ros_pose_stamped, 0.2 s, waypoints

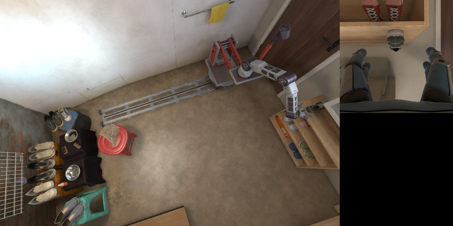R 955 357 735, -4 89 -45, -100 -5 0, 126, tips 19 -74 147, 18 74 147, -18 74 146, -18 -74 147. Base. Camera 1093 -1006 2340, -32 1 -95, 28 96 -8
pose: {position: {x: 0.9553, y: 0.3571, z: 0.7353}, orientation: {x: -0.619, y: 0.587, z: 0.377, w: 0.362}}
gripper: {position: 0.1261}
thumb: {thumb_x: 0.0186, thumb_y: -0.0739, thumb_z: 0.1466}
index: {index_x: 0.0184, index_y: 0.0740, index_z: 0.1467}
middle: {middle_x: -0.0184, middle_y: 0.0739, middle_z: 0.1463}
ring: {ring_x: -0.0184, ring_y: -0.0740, ring_z: 0.1466}
base: {forward: 0.0000, left: 0.0000, turn_left: 0.000}

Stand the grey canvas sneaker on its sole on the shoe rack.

finished: true
